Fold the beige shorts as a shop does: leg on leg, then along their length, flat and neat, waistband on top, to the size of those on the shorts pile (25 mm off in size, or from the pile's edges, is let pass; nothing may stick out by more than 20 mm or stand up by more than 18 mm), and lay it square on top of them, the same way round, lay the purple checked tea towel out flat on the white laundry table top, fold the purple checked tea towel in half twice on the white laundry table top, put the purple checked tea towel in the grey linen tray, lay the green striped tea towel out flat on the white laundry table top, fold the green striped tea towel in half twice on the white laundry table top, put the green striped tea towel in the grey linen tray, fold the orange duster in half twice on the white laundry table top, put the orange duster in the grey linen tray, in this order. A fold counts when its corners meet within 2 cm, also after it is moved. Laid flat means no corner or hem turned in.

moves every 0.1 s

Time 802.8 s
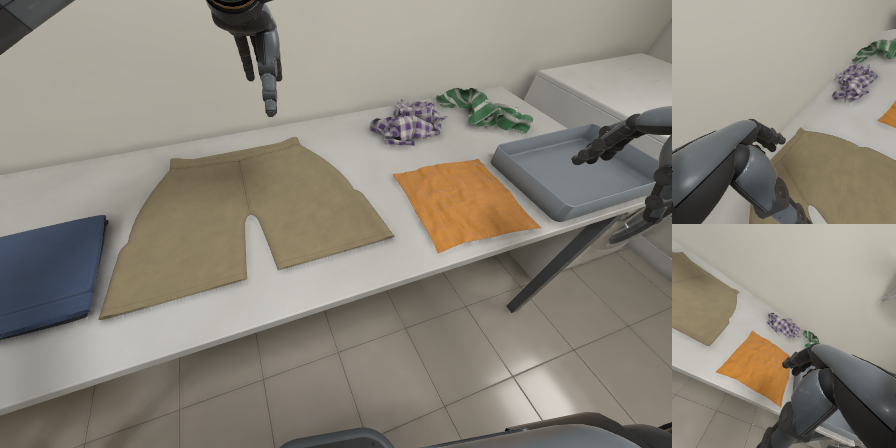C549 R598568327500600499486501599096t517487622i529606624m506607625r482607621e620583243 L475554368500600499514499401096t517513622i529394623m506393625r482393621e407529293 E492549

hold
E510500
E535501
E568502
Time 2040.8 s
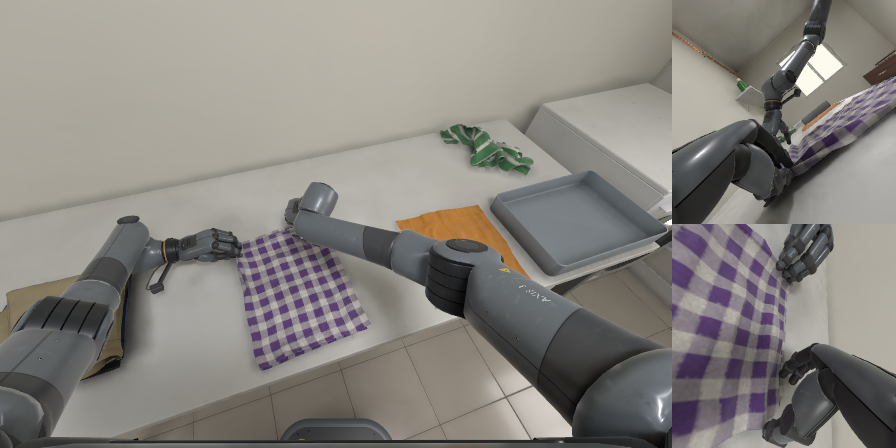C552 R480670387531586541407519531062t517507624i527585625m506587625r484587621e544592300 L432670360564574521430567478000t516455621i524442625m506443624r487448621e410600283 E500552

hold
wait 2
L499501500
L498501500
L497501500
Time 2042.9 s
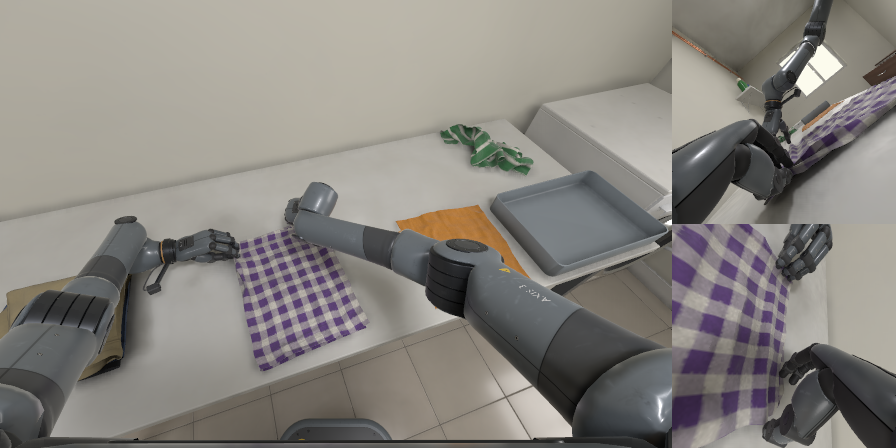C552 R480670386530586541407519531062t517507624i527586626m506587625r484587621e544592300 L430670359564574521430567477000t516455621i524442625m506443624r487448621e410599284 E500552

hold
R501504500
R501503500
hold
Ri500504500
Ri500503500
R501504500
hold
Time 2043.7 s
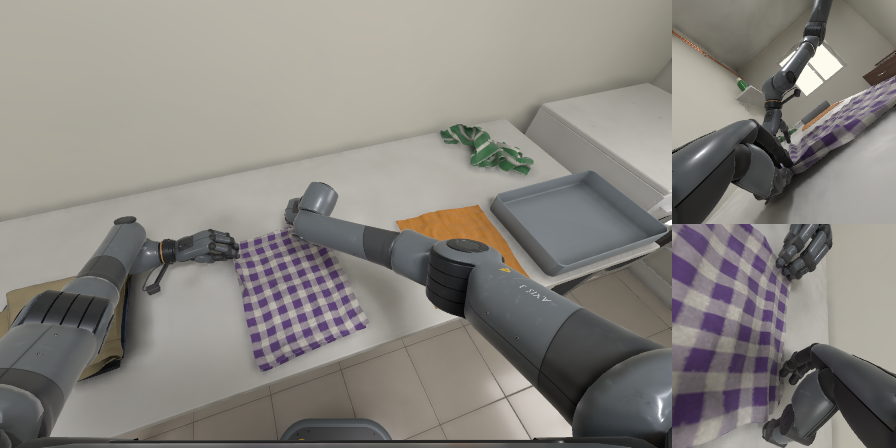C552 R480670386531586541407519531063t517507624i527587625m506587625r484587621e544592300 L430670359564574521430567477000t516455621i524442625m506443624r487448621e410598284 E500552

R500500501500500500500
R500496502499500499500
R500491503i500501500
R499484502i500497500
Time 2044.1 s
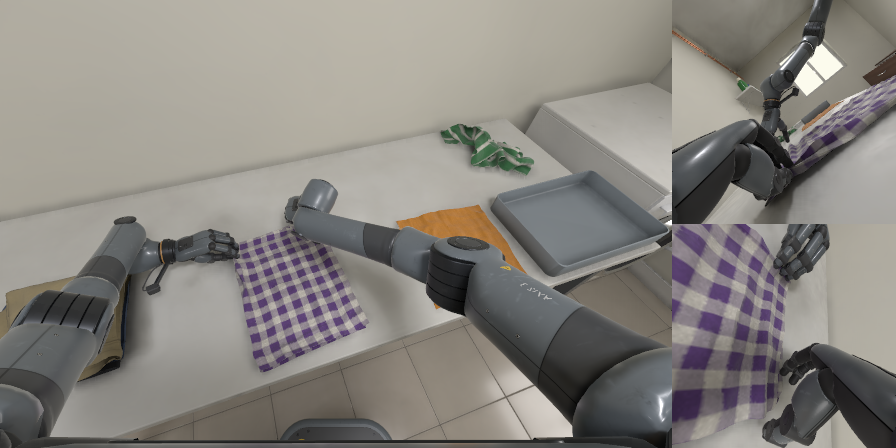C552 R480668387531586540407520530064t517507624i527590625m506587625r484587621e545591300 L430670359564574521430567477000t516455621i524442625m506443624r487448621e410598284 E500552

R500479502500502501500t500499500m500501500r500501500
R502479501498505504500i500498500
R505481500496508506500t500498500
R508483498496509506500i500501500m500501500r500501500
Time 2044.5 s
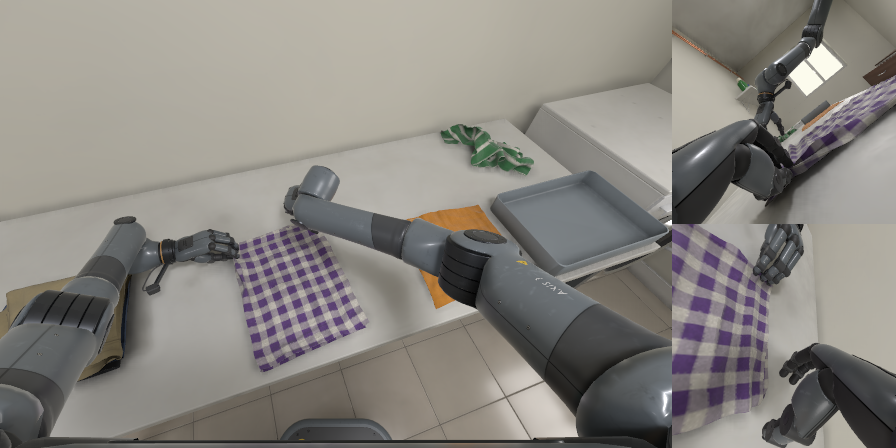C552 R481659387529589535408516536064t517507624i527587625m506587625r484587621e550589302 L430670359564574521430567477000t516455621i524442625m506443624r487448621e410598284 E500552

R511484496496509506500t500498500m500502500r500502500
R515484494496509507500
R518485493496509507500t500498500i500502500m500502500r500502500
R521486491496509507500
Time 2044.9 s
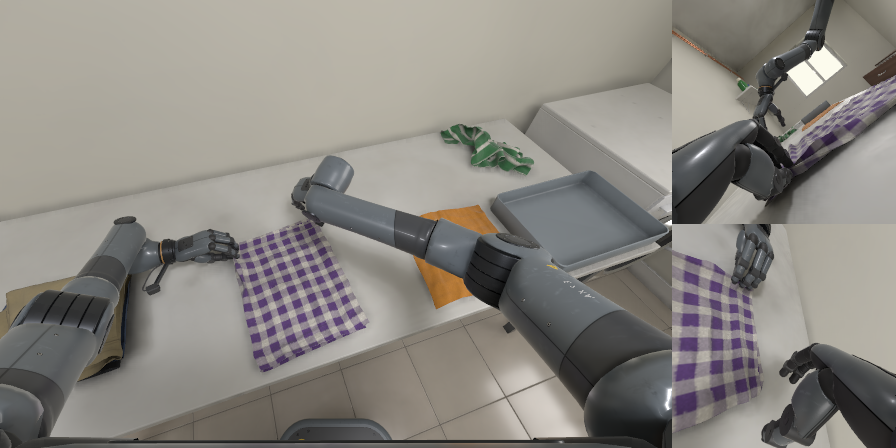C552 R487652385524593526413509548067t517505624i527588625m506589625r484589621e561591301 L430670359564574521430567477000t516455621i524442625m506443624r487448621e410598284 E500552

R524488489496509507500t500498500i500502500m500501500r500501500
R527490487496509507500m500501500r500501500
R529492485496509506500t500498500i500501500m500501500r500501500
R529494485496508505500t500499500i500501500m500501500r500501500e531503486
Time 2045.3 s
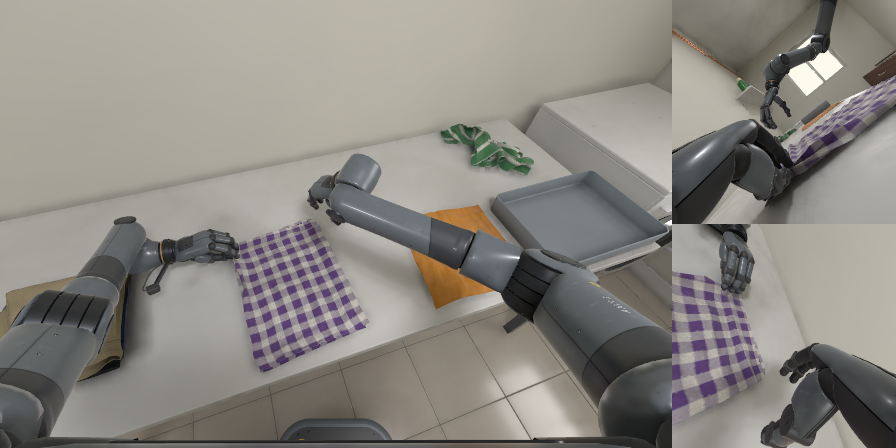C552 R498648379517597518420503560070t517503624i528590625m506590625r484590621e575594295 L430670359564574521430567477000t516455621i524442625m506443624r487448621e410598284 E500552

R526496486496507505500t500499500i500501500m500501500r500501500
R520498489497505504500
R514500492498504502500
R508500496499502501500
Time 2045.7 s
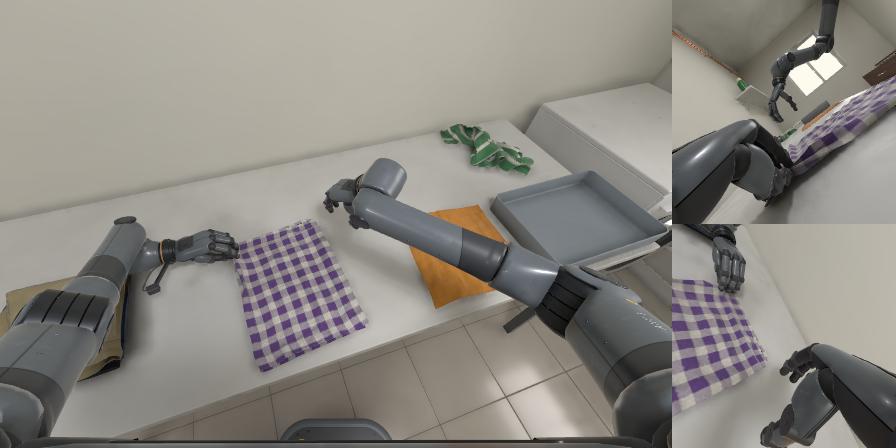C552 R507647373512598513425501566072t517502624i528591625m506591625r483591621e584595290 L430670359564574521430567477000t516455621i524442625m506443624r487448621e410598284 E500552

hold
hold
hold
R502498492501501502500
